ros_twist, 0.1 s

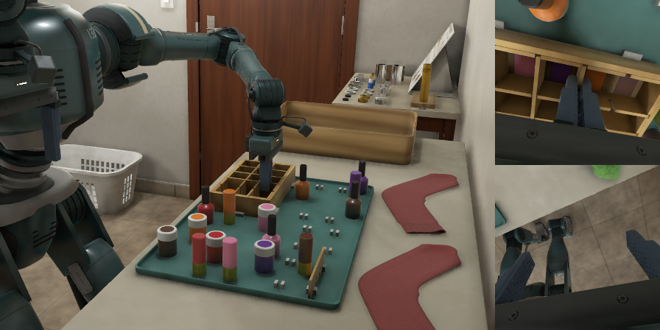R 310 -301 270, 0 0 -100, 0 -100 0, 110. L 373 314 44, 1 -1 -100, 17 -99 1, 3. Base. Camera 886 -786 520, -43 84 -33, 89 46 2

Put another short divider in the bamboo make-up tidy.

right_twist: {linear: {x: 0.000, y: 0.000, z: 0.000}, angular: {x: 0.00, y: 0.00, z: 0.00}}
right_gripper: {position: 0.110}
left_twist: {linear: {x: -0.002, y: 0.004, z: -0.002}, angular: {x: 0.00, y: 0.00, z: 0.00}}
left_gripper: {position: 0.018}
cmd_vel: {linear: {x: 0.000, y: 0.000}, angular: {z: 0.00}}
